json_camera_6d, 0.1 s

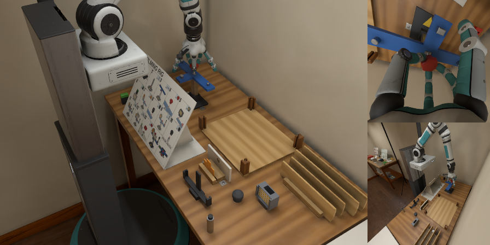R 47 -255 1596, 5 63 77, 1 -77 63, 31, tips 0 -23 146, 88 -29 146, 15 20 146, -14 19 146, -88 -29 145. Base. Camera 1024, -4 -77 -64
{"arm": {"position": [0.047, -0.255, 1.596], "rotation": [-0.999, 0.019, 0.046, 0.015, -0.775, 0.632], "gripper": 0.031, "thumb": [0.000, -0.023, 0.146], "index": [0.088, -0.029, 0.146], "middle": [0.015, 0.020, 0.146], "ring": [-0.014, 0.019, 0.146], "little": [-0.088, -0.029, 0.145]}, "base": [0.000, 0.000, 0.000]}

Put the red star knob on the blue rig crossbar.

{"arm": {"position": [0.047, -0.254, 1.597], "rotation": [-0.999, 0.012, 0.040, 0.016, -0.774, 0.633], "gripper": 0.016, "thumb": [0.000, -0.003, 0.134], "index": [0.088, -0.029, 0.145], "middle": [0.003, 0.004, 0.136], "ring": [-0.003, 0.004, 0.136], "little": [-0.089, -0.029, 0.145]}, "base": [0.000, 0.000, 0.000]}
